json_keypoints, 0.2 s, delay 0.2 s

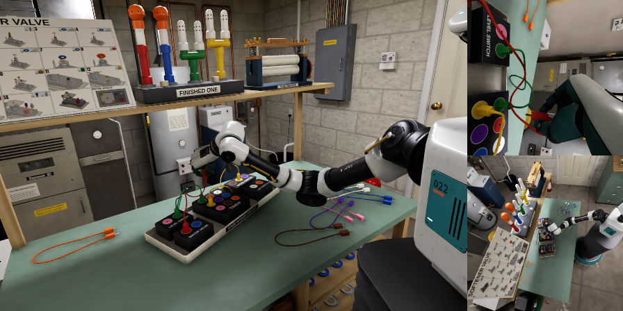R 525 -546 174, 4 -60 -80, 100 8 0, 2, tips 16 35 124, 16 58 125, 7 45 63, -10 43 56, -22 42 51. Base. Camera 427 356 547, -2 -95 -32, -100 4 -6
{"arm": {"points": [520.0, -473.5, 269.6, 514.2, -546.7, 174.0, 536.0, -545.0, 173.9], "thumb": [15.6, 34.8, 124.3], "index": [15.7, 58.4, 125.4], "middle": [6.9, 44.9, 63.0], "ring": [-9.8, 43.0, 55.9], "little": [-21.7, 41.9, 51.2]}, "base": [0.0, 0.0, 0.000]}

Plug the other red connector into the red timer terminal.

{"arm": {"points": [509.1, -501.1, 201.7, 504.1, -583.7, 114.2, 524.0, -582.2, 114.0], "thumb": [16.7, 48.8, 119.6], "index": [17.7, 44.6, 120.5], "middle": [6.8, 44.8, 62.9], "ring": [-9.9, 43.2, 55.6], "little": [-21.4, 41.9, 51.3]}, "base": [-0.1, -0.1, 0.000]}
